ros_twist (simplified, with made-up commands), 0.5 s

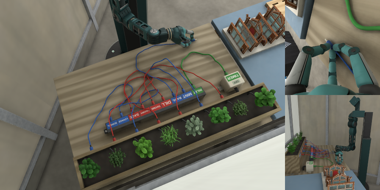R 179 379 16, -22 68 -70, 21 -66 -72, 7, tips 0 -15 153, 9 5 152, -9 5 152. Base. Camera 938 197 1057, -36 -6 -93, -6 100 -4

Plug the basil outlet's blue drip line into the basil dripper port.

twist: {linear: {x: 0.002, y: -0.008, z: 0.046}, angular: {x: 0.00, y: 0.00, z: 0.00}}
gripper: {position: 0.000}
thumb: {thumb_x: 0.000, thumb_y: 0.000, thumb_z: 0.000}
index: {index_x: 0.000, index_y: 0.000, index_z: 0.000}
middle: {middle_x: 0.000, middle_y: 0.000, middle_z: 0.000}
cmd_vel: {linear: {x: 0.000, y: 0.000}, angular: {z: 0.000}}
